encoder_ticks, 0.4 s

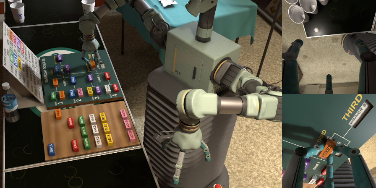R joints 53 111 -86 102 -98 74 -9, 170 -617 749, -7 11 -99, -91 41 11, 26, tips 0 -24 147, 15 11 145, -16 12 145. L joints 131 50 -116 84 -108 123 -102, 496 364 1044, 0 0 -100, 0 -100 0, 142, tips 0 82 147, 71 -41 147, -71 -41 147. Torso joints 243. Base. Camera 1122 836 1928, -52 -57 -63, -76 65 5
2656,3313,1065,3211,937,2887,1940,26,0,-24,147,15,11,145,-16,12,145,3535,2613,726,3002,817,3445,883,142,0,82,147,71,-41,147,-71,-41,147,243,0,0,2048

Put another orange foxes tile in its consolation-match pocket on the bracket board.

2673,3316,1037,3198,969,2856,1928,11,0,-17,144,13,7,143,-15,7,143,3536,2613,726,3002,817,3445,883,142,0,82,147,71,-41,147,-71,-41,147,243,0,0,2048
